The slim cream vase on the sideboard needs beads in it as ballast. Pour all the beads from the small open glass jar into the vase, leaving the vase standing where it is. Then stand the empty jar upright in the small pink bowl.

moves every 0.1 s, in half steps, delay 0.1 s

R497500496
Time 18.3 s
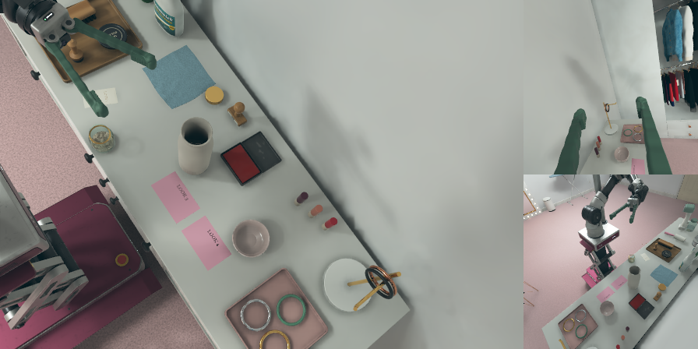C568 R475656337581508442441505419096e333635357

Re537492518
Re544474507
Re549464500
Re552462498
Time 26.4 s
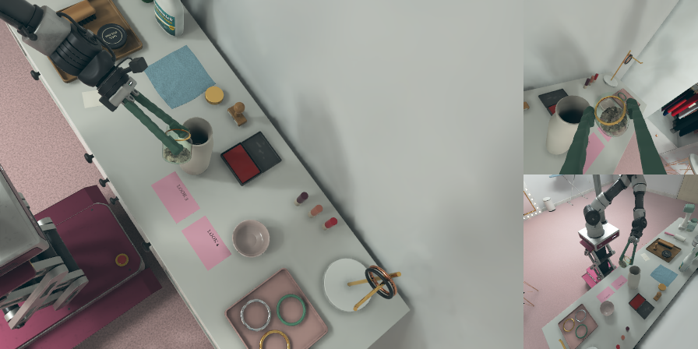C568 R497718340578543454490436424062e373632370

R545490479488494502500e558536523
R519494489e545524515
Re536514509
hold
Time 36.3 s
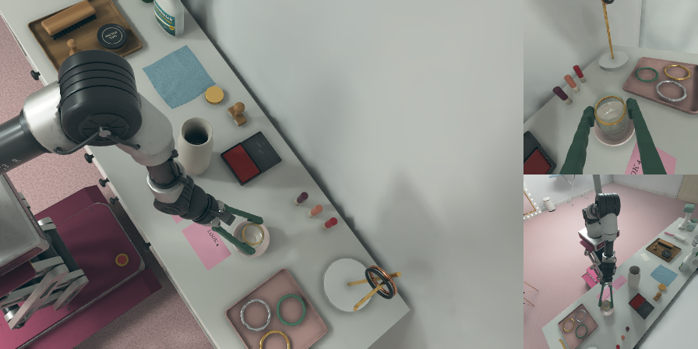C568 R544766299575563480474500403061e462641319

R502528498
R499520496
R497514496
R497508496
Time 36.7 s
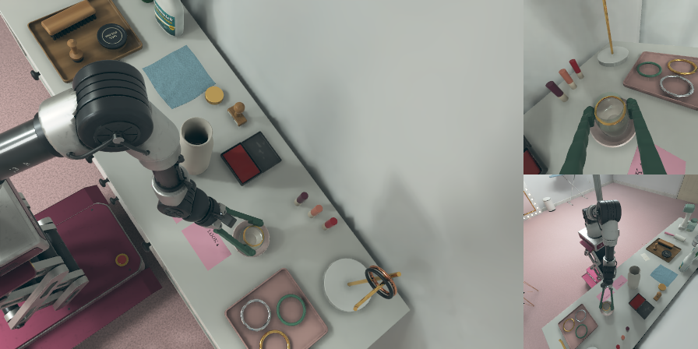C568 R545772299575563480474500403061e465646319

R497506496
hold
hold
hold
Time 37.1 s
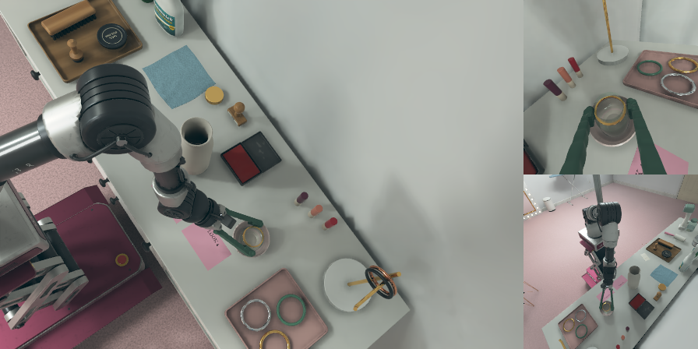C568 R545773299575563480474500403061e466648319

hold
R497500496500500502510
R497500496500500502507
R497498496
hold
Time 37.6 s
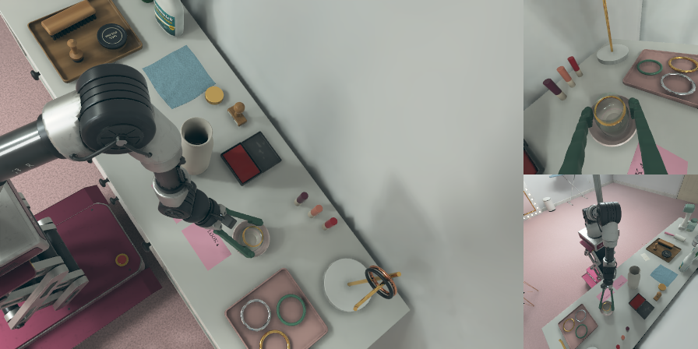C568 R545774299575563480474500403069e466647319

R496488499
R492472499
R482452501
R468434503
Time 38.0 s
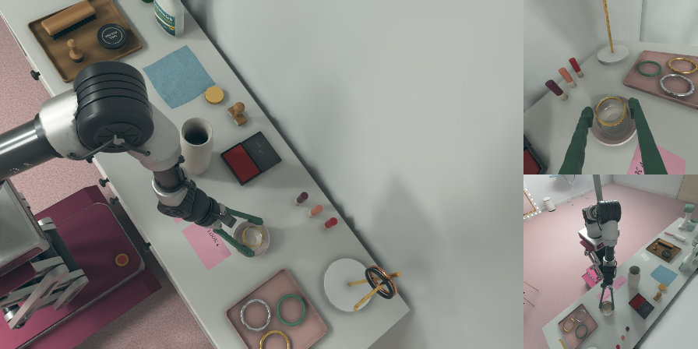C568 R544771300575563480474500403069e465645319

R460424504500500498527e458452529
R454424505
R457436507498500500500
R464450506
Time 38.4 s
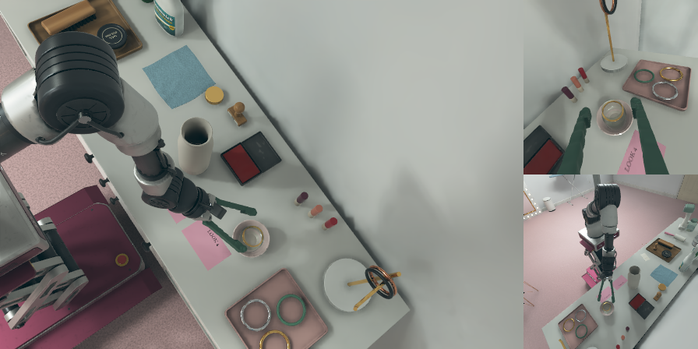C568 R537756301575563481475501403088e455631320

R476470502
R490488498
hold
hold
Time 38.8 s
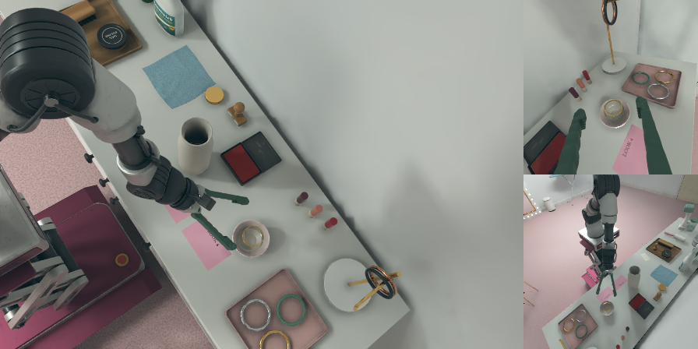C568 R532748303575563480475500403096e448624321

hold
R497498496
hold
hold
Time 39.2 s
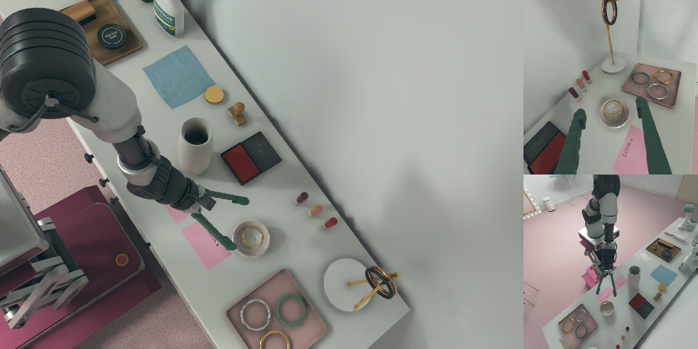C568 R532748303575563480475500403096e448624321

hold
hold
hold
hold
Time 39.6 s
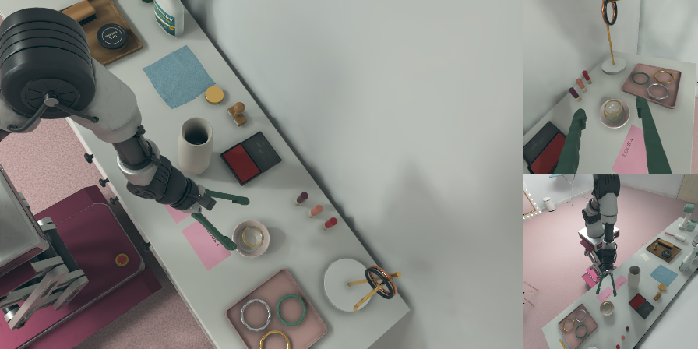C568 R532748303575563480475500403096e448624321

done
